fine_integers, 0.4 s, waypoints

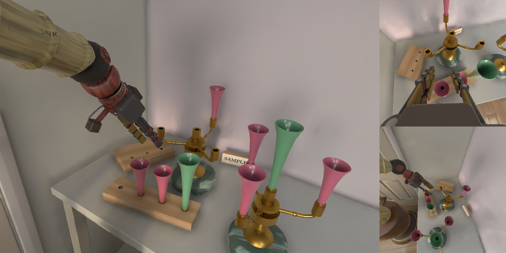R 513 95 218, 55 -10 -83, -17 -98 0, 44. Base. Camera 40 -288 579, 77 43 -47, 51 -86 7
51271,9512,21832,29428,-2556,9024,4442,0,0,0

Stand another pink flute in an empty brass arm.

42290,12503,14902,29435,-4208,7983,4443,0,-1,0
